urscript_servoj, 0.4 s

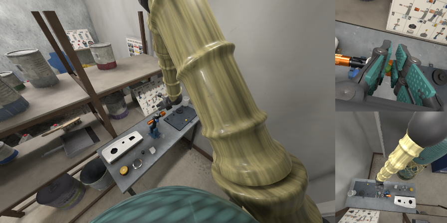R joints 138 -12 -11 120 -48 37 -144, 775 -188 256, 64 25 -73, 38 -93 2, 11. Torso joints 761. Base. Head -19 42. Camera 129 -28 801, 70 -24 -67, -32 -95 0
servoj([2.4110, -0.2058, -0.1886, 2.1006, -0.8351, 0.6392, -2.5157])
rq_move(231)
set_torso([0.761])
set_base([0.000, 0.000, 0.0000])
set_head([-0.3302, 0.7306])

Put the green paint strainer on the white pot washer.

servoj([2.4120, -0.1989, -0.1587, 2.1037, -0.8752, 0.6836, -2.5473])
rq_move(255)
set_base([0.000, 0.000, 0.0003])
